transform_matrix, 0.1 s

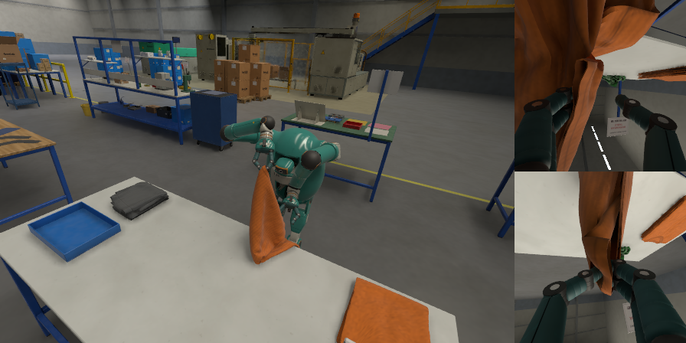R 541 58 418, 61 28 -74, -35 93 6, 0, tips 0 -4 141, 12 6 144, -12 6 145. L 442 166 119, 91 25 -34, -27 96 -1, 44, tips 0 31 145, 12 -30 146, -12 -31 147. Base. Camera 1418 522 909, -78 -44 -45, -51 86 5
right matrix: -0.708 -0.352 0.612 0.541 -0.225 0.934 0.276 0.058 -0.669 0.058 -0.741 0.418; gripper: 0.000; thumb: 0.000 -0.004 0.141; index: 0.012 0.006 0.144; middle: -0.012 0.006 0.145
left matrix: -0.328 -0.268 0.906 0.442 -0.097 0.964 0.249 0.166 -0.940 -0.006 -0.342 0.119; gripper: 0.044; thumb: 0.000 0.031 0.145; index: 0.012 -0.030 0.146; middle: -0.012 -0.031 0.147
base: 0.000 0.000 0.000

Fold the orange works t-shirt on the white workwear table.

right matrix: -0.708 -0.352 0.612 0.541 -0.225 0.934 0.276 0.058 -0.669 0.058 -0.741 0.419; thumb: 0.000 0.015 0.129; index: 0.012 -0.011 0.135; middle: -0.012 -0.012 0.134
left matrix: -0.329 -0.267 0.906 0.443 -0.097 0.964 0.249 0.165 -0.939 -0.006 -0.343 0.118; gripper: 0.031; thumb: 0.000 0.022 0.145; index: 0.012 -0.022 0.146; middle: -0.012 -0.022 0.147
